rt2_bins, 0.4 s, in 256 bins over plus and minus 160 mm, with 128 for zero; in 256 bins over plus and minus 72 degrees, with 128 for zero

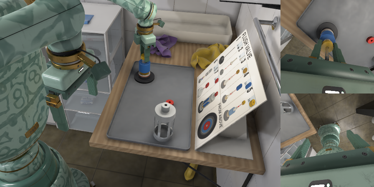R 409 -45 1123, 0 0 -100, 0 -100 0, 110. L 356 503 918, 0 1 -100, 72 -69 0, 32. Base. Camera 684 -359 1503, -28 70 -65, 93 38 0

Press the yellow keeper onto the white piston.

0 128 128 128 128 128 128 0 128 128 140 127 128 128 204 128 128 128
